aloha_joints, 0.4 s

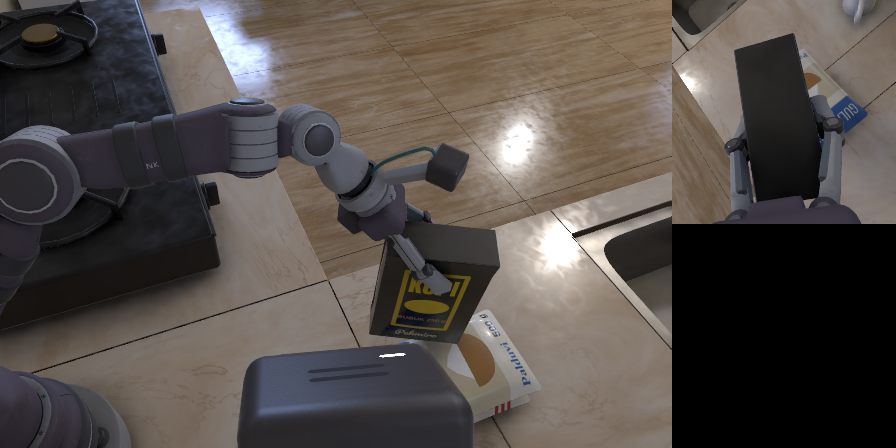R joints 17 41 -46 64 -13 43 -139, 285 -323 245, 20 -64 -74, -95 -30 0, 45. Camera -30 -327 640, 61 21 -77, 38 -92 5
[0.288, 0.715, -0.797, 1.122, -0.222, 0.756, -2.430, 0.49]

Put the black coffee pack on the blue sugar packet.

[0.710, 0.982, -0.571, 0.599, -0.326, 0.875, -2.415, 0.43]
